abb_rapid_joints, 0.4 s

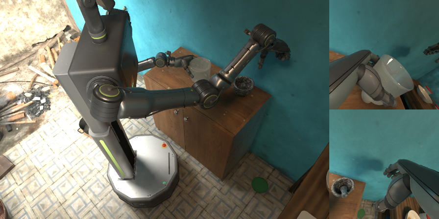R joints 67 -10 68 8 -90 0, 793 98 1200, 4 3 -100, 87 50 5, 96, tips 18 -1 148, 25 113 149, 5 113 149, -14 113 145, -33 115 127. L joints -24 10 131 24 -30 68, 473 268 1010, 68 -68 -26, -71 -71 0, 112, tips 17 12 146, 25 -118 150, 5 -117 150, -15 -114 146, -33 -115 126. Torso joints 864. Camera 362 -768 2018, -8 60 -80, 99 0 -10
T_ROB_R: MoveAbsJ [67.5,-9.9,68.1,7.5,-90.3,0.0], vmax, fine, tool0;
T_ROB_R: g_MoveTo 95.7;
T_ROB_R: Set_thumb [17.5,-0.6,148.0];
T_ROB_R: Set_index [24.9,112.8,149.3];
T_ROB_R: Set_middle [5.2,112.8,148.8];
T_ROB_R: Set_ring [-14.4,113.0,145.0];
T_ROB_R: Set_little [-33.4,114.8,126.6];
T_ROB_L: MoveAbsJ [-24.3,9.9,130.8,24.4,-29.6,67.7], vmax, fine, tool0;
T_ROB_L: g_MoveTo 111.8;
T_ROB_L: Set_thumb [17.1,12.1,146.2];
T_ROB_L: Set_index [24.8,-118.1,149.6];
T_ROB_L: Set_middle [4.7,-116.9,149.7];
T_ROB_L: Set_ring [-14.8,-113.7,145.6];
T_ROB_L: Set_little [-33.0,-115.4,126.2];
Set_torso [863.7];

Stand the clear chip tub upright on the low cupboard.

T_ROB_R: MoveAbsJ [67.5,-9.8,68.0,7.5,-90.2,-0.1], vmax, fine, tool0;
T_ROB_R: g_MoveTo 96.4;
T_ROB_R: Set_thumb [17.4,-0.9,147.9];
T_ROB_R: Set_index [24.9,112.9,149.3];
T_ROB_R: Set_middle [5.1,113.1,148.8];
T_ROB_R: Set_ring [-14.4,113.1,145.0];
T_ROB_R: Set_little [-33.4,114.6,126.7];
T_ROB_L: MoveAbsJ [-37.7,18.4,127.8,28.1,-11.7,71.0], vmax, fine, tool0;
T_ROB_L: g_MoveTo 96.9;
T_ROB_L: Set_thumb [15.4,-19.7,149.3];
T_ROB_L: Set_index [23.6,-95.9,152.5];
T_ROB_L: Set_middle [5.8,-104.9,149.5];
T_ROB_L: Set_ring [-13.8,-106.7,146.2];
T_ROB_L: Set_little [-33.0,-115.5,126.0];
